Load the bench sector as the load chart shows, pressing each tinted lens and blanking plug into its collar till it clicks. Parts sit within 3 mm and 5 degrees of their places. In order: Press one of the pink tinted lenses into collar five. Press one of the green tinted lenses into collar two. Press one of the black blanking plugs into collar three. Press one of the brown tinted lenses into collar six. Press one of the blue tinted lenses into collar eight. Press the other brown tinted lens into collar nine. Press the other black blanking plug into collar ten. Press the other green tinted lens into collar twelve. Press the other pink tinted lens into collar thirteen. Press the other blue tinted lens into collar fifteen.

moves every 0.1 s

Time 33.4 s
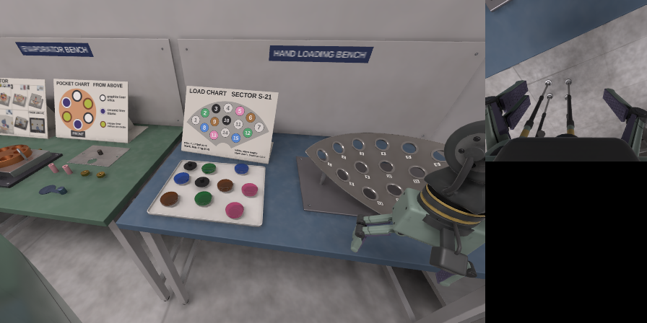C537 R570590292500600500586500448120e584550205 E531536

hold
B505500503
B518502510
B534504518
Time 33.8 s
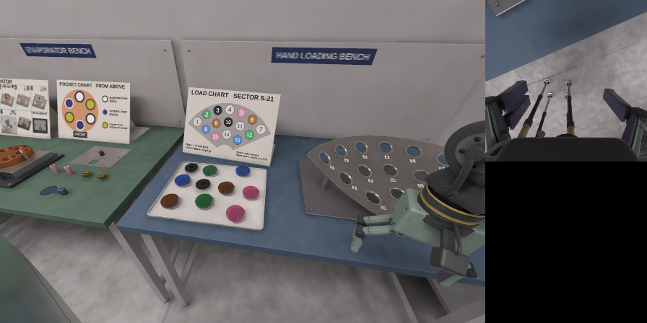C537 R570590293500600501586500448120e584550204 E531536

B545505524
B546505525
B538504521
B523503513
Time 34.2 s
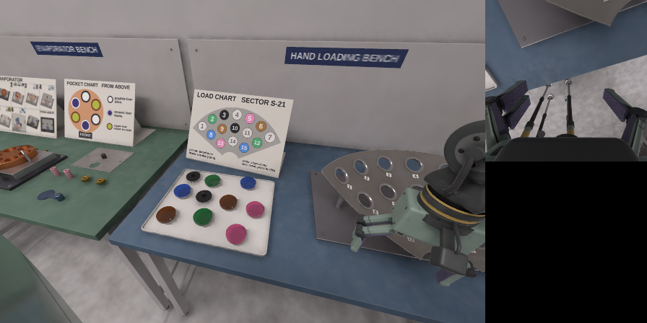C537 R570590292500600500586500448120e583550203 E531536

hold
hold
hold
hold
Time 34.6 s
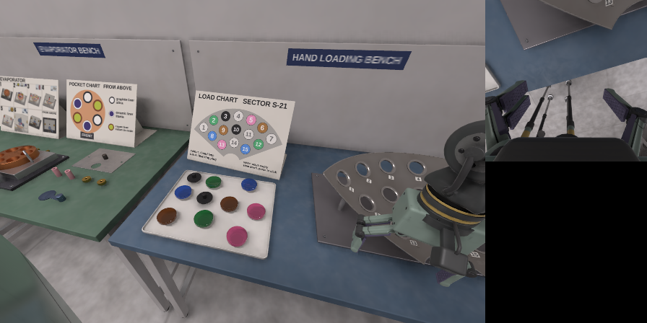C537 R570590293500600500586500448120e584550206 E531536

hold
hold
E499500
E483503
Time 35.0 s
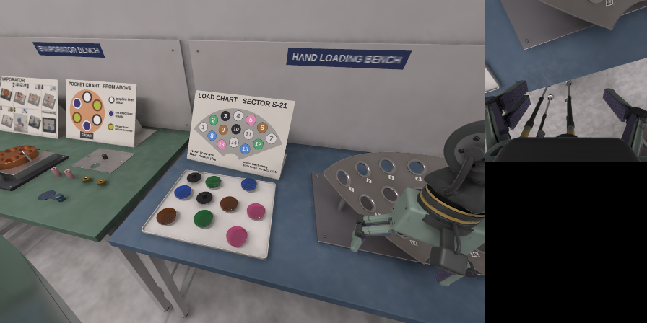C537 R570590293500600500586500449120e584550206 E531536

E455509
E423515
E402519
E400519
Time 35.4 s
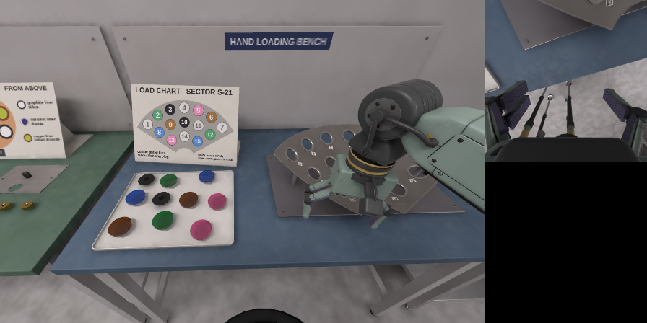C540 R546589312500600500598500478120e587549234 E513540

E420515
hold
hold
hold
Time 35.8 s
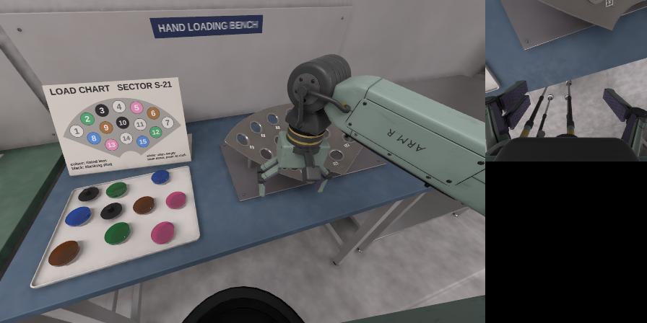C543 R528588320500600500600500500120e584548253 E500542

hold
hold
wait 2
R490500502500499500500
R478500504
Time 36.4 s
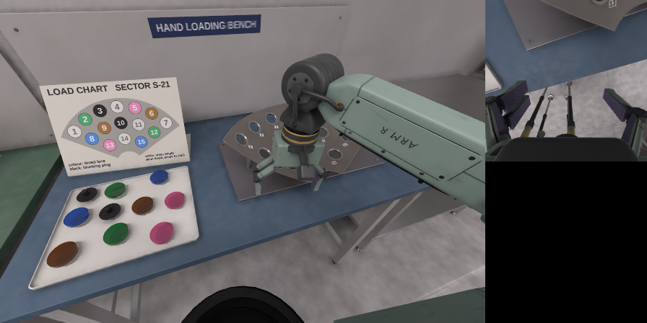C543 R524588321500600500600500501120e583547254 E500542

R461501507500497500500
R447501510500495500460
R438501511500493500460e480491559
R437502511500492500460e477503567
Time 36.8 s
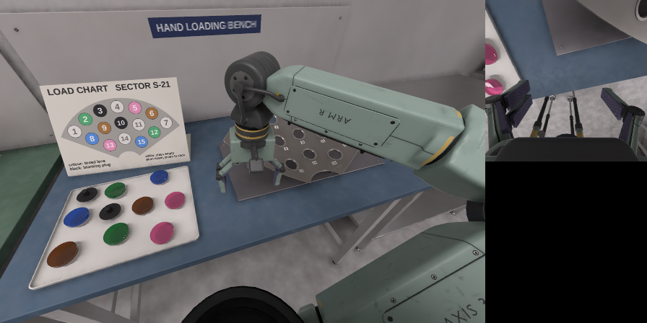C543 R501588325501600500600499509111e577542273 E500542

R437503512500491501460e470505567
R436503512500491501466e463500561
R435504511500492501500e457505561
R435506512501492501500e452505556
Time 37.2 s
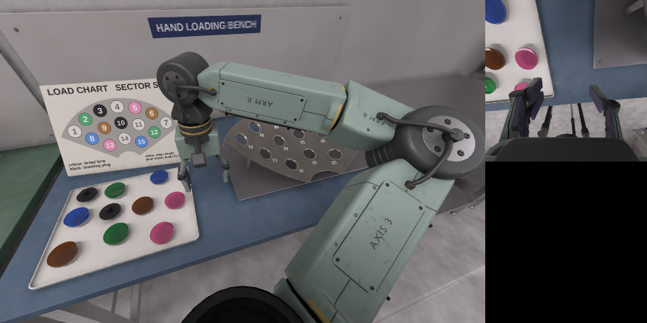C543 R473590330501600499598499521076e561543301 E500542

R437509512501493501500e450501546
R441510511501494501500e451511543
R457512508500496501500e464518533
R476513505500498501500
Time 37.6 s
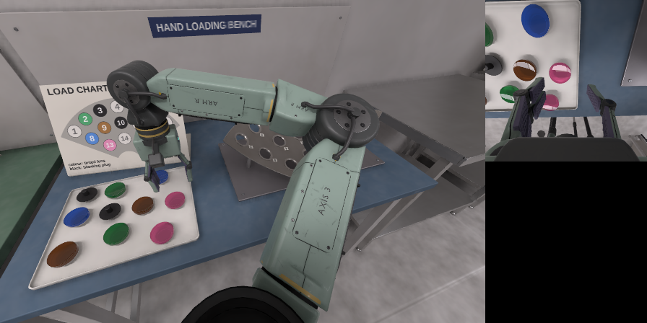C543 R452594334501600499596499528074e541546319 E500542

R490508502501499501500
hold
hold
R500500501
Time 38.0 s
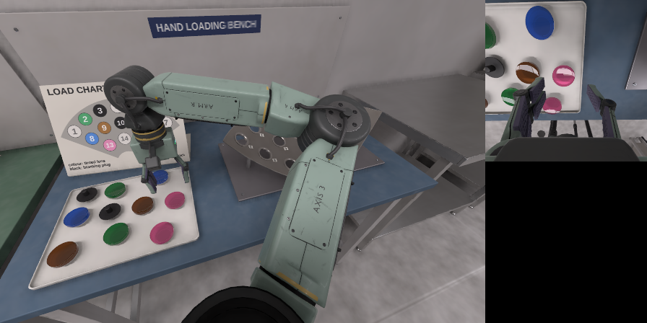C543 R451596334500600500596500529074e539548321 E500542

R500502500
R498508499
R496517499
R496529499
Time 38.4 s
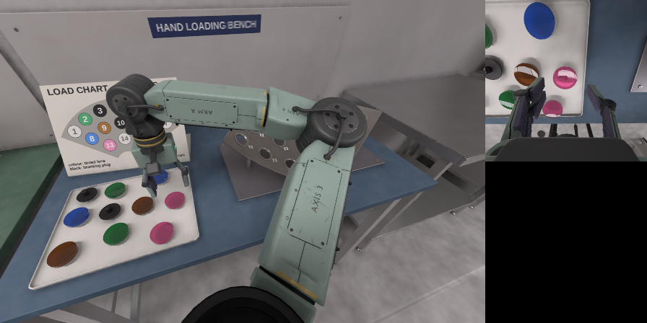C543 R450599334500600500596500529074e539549321 E500542

R498537500
R499533499
R500524499
R500512500
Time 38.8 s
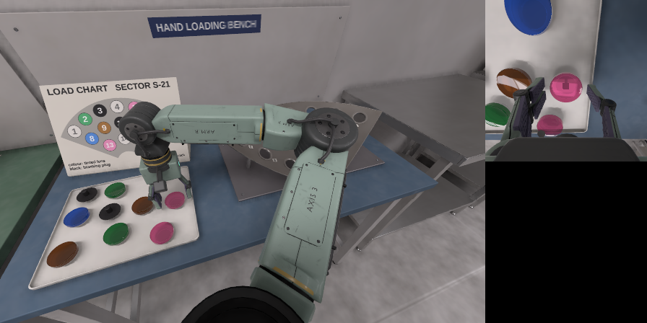C543 R449614334500600500596500529074e539555324 E500542

R500504501
R500500500
R500500500500500500460
R500500500500500500460
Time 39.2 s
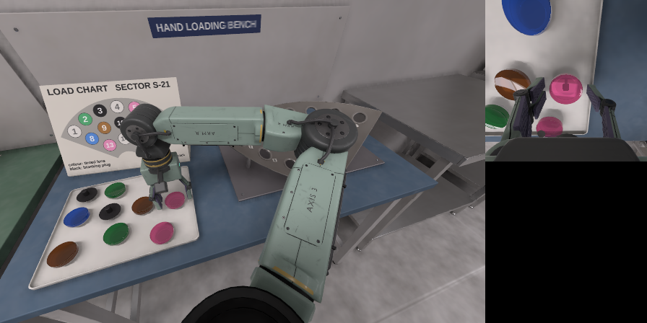C543 R449614334500600500596500529071e539556324 E500542

R500500500500499500460
R500500500500499500460
R500500500500500500460
R500500500500501500490
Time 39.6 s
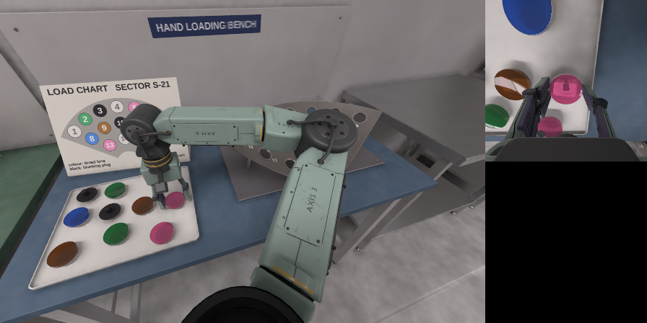C543 R449614334500600500596500530056e539556324 E500542

R500500500500500500490
R500500500500500500490
hold
hold
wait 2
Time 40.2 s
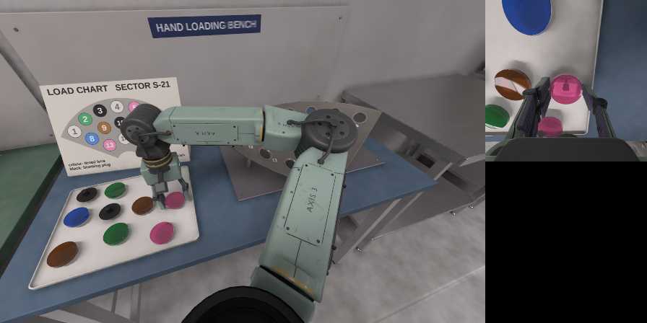C543 R449614334500600500596500529056e539556324 E500542

R500490500
R500479500
R502463501501501501500
R506451503502503501500
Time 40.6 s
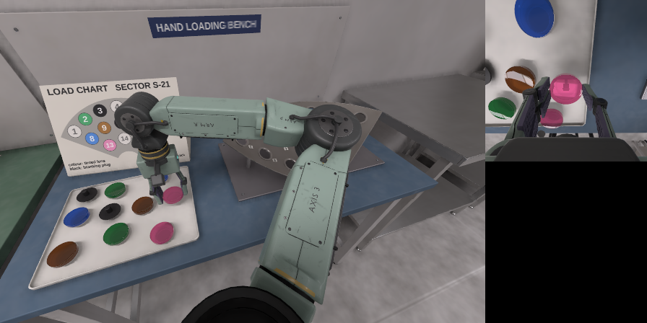C543 R449605334499600501596500529056e539552322 E500542

R512444508504505501500
R520443513505506501500
R529448517505506502500
R536454522505507502500e522485477
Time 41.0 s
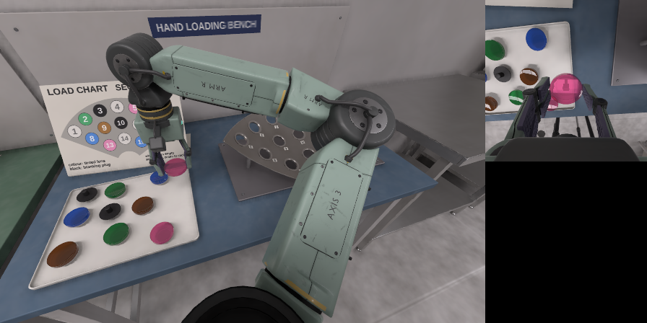C543 R458581339497600508598502521056e545543315 E500542

R542462526506507502500
R547469528507508501500
R551475531507509502500
R554480533507509502500
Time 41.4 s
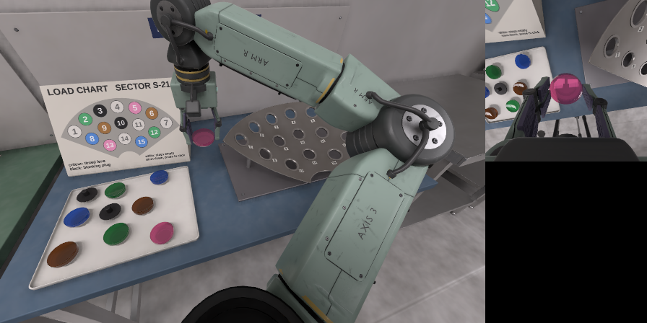C543 R477567351495598517599504510056e556541305 E500542

R553487532508509502500
R554490533508509502500
R556494534508509502500
R555497534508509502500
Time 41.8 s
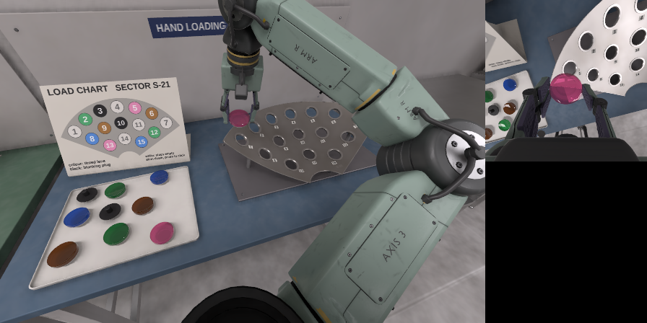C543 R501562365494596528600507497056e566546297 E500542

R556500534509509502500
R555502533508509503500
R555504534508509503500
R554506534508509502500
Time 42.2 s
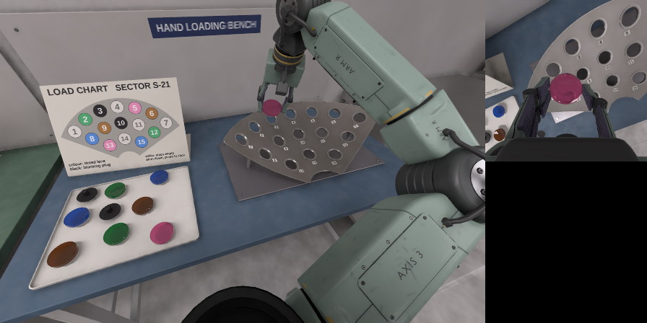C543 R525562379494592540598513485056e573552291 E500542

R554509534508508502500
R555510534507508502500
R553513534506507502500
R552514535506507501500
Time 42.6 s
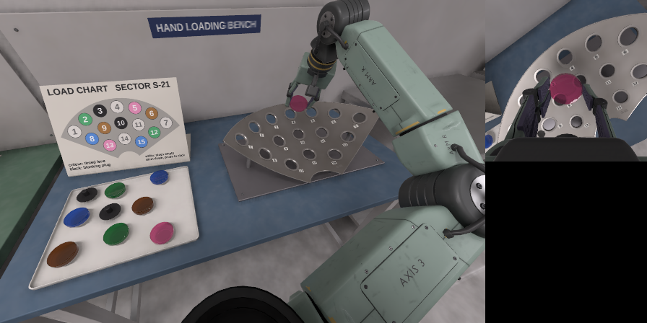C543 R548566394496587549595518475056e576558290 E500542

R550516534506506501500
R546517532505505501500
R533517525504504500500
R518513517
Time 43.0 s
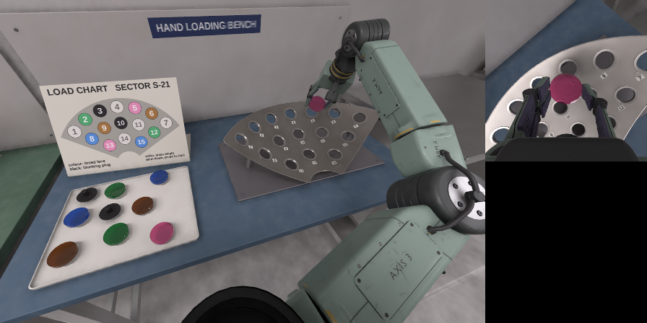C543 R567573407498584554593522470056e575563293 E500542

R507507509
R501503503501500500500
hold
hold
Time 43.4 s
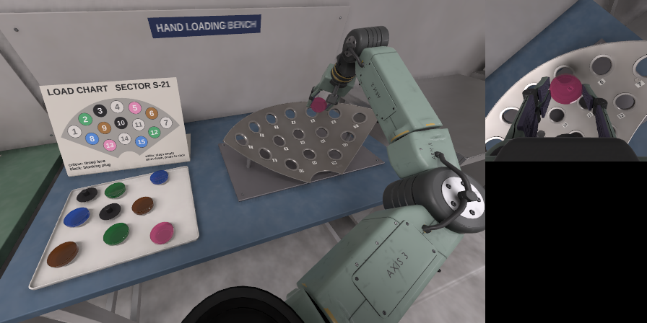C543 R569575409499583556593522469056e575564294 E500542

R499503504
R499507508
R499510510
R499511511
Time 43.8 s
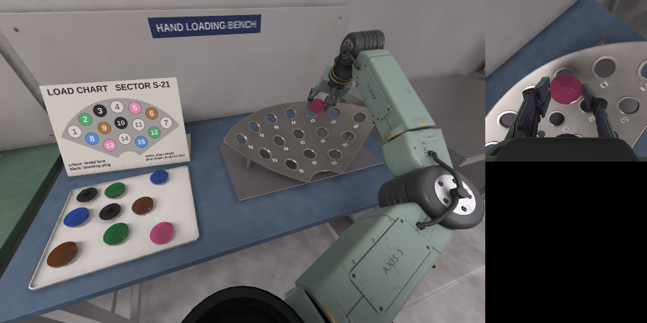C543 R569578412499583555593522469056e574565296 E500542

R499513512
R499515512
R500514510
R500511507
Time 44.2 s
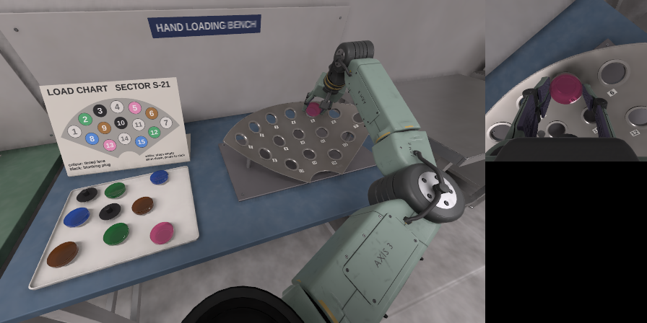C543 R569584417499583555593522470056e572567299 E500542

R500508506
R500507505
R500509506
R500511507
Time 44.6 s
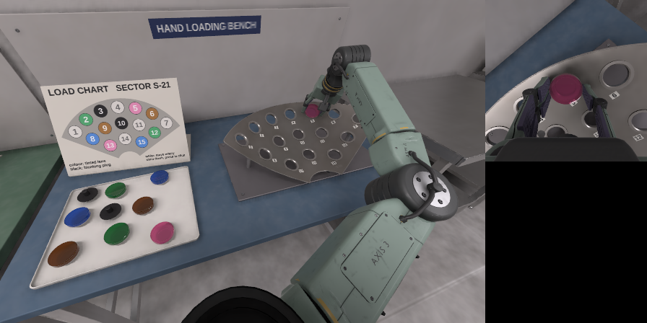C543 R569585418499583556593522470056e572568301 E500542

R500511507
hold
R500506504
R500501501
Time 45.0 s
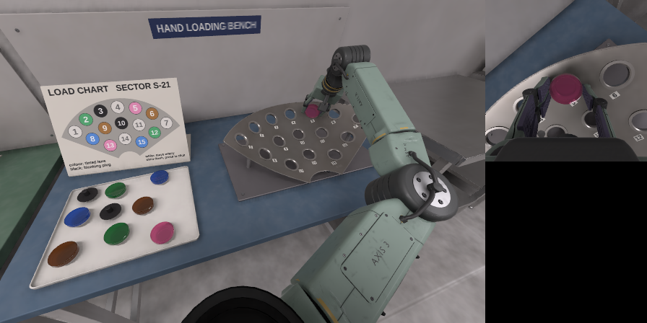C543 R569585418499583556593522469056e572568300 E500542

R500499500
R500498499
hold
hold
R500498499500500500513
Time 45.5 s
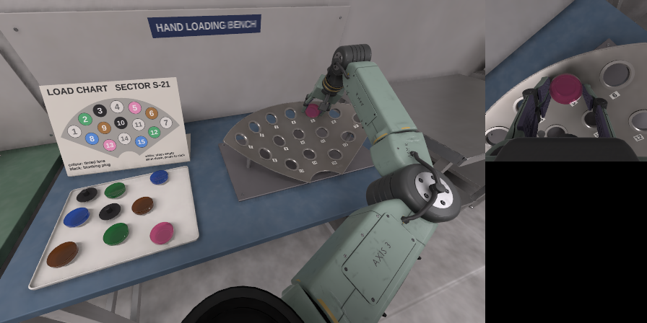C543 R569585417499583555593522469056e572568299 E500542

hold
R500498499
hold
hold
hold
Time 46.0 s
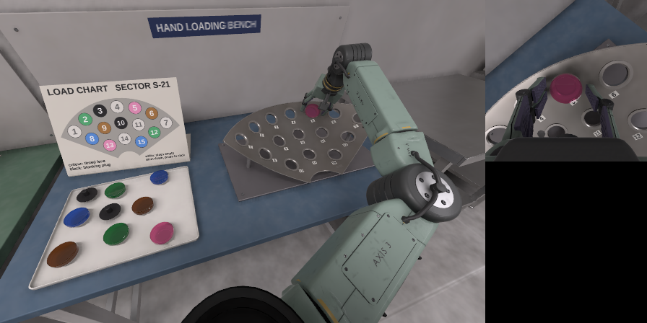C543 R569584417499583556593522469069e572568299 E500542

R500496497
R500489493
R493481486
R481475478498498499500
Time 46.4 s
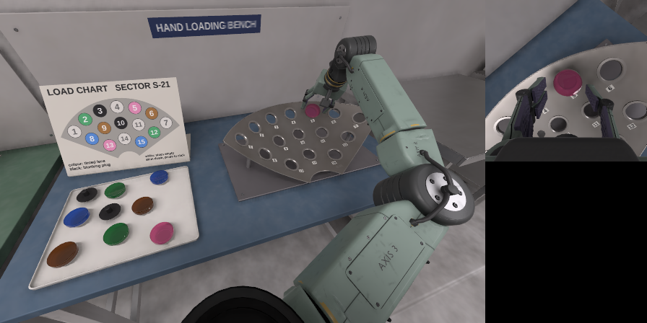C543 R568580414499583556593522469069e573566297 E500542

R466474473497496499505
R454477472496496499500
R447483473495495499500e498489498
R444488474495494498500
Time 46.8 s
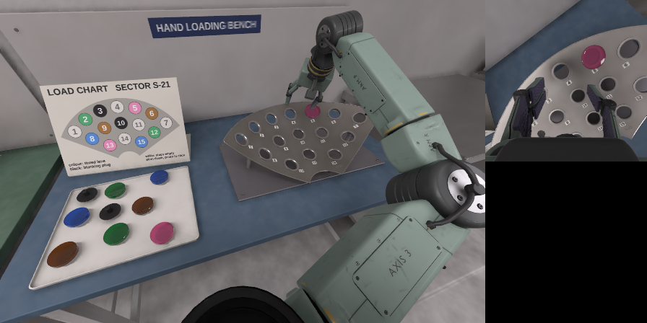C543 R547570401497586551595518475074e574560294 E500542

R442492475495494498500
R441494475494494499500
R441497476493493499500
R440499476493492498500
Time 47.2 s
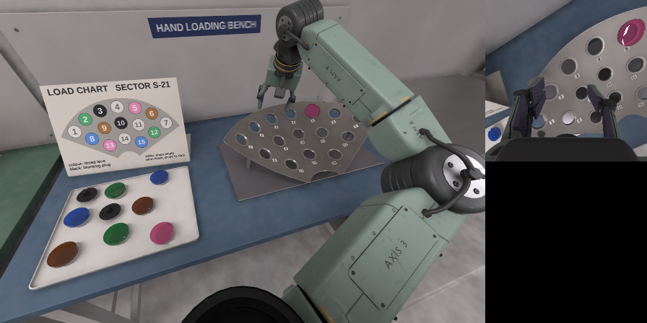C543 R525567391496589545597514481074e570554296 E500542

R439501476493492498500
R440502476493493498500
R439504476493492498500
R440506477493492498500
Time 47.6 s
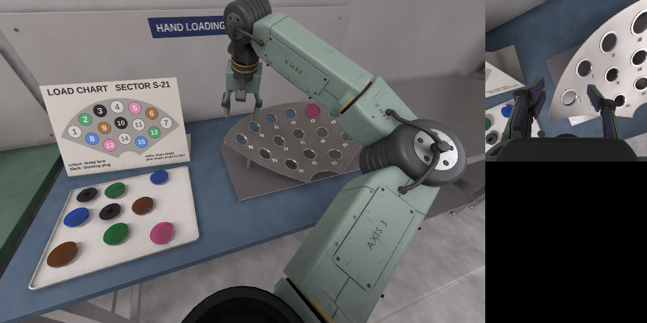C543 R499568381495593535599509491074e562549303 E500542

R441508477493492498500
R441508478493492498500
R442510478493492498500
R441512478493492498500
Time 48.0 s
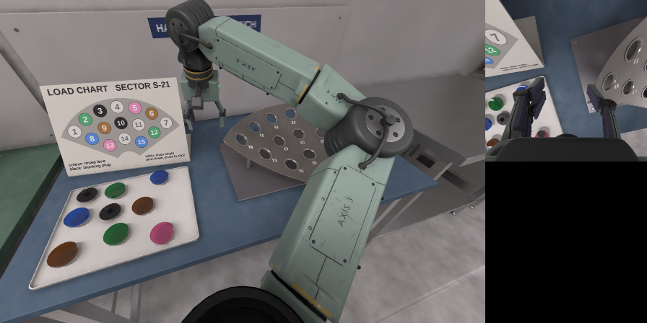C543 R470573370495597524600504504074e549545313 E500542

R443512479493492498500
R443514479493492498500
R443516479494493499500
R443517479494493499500
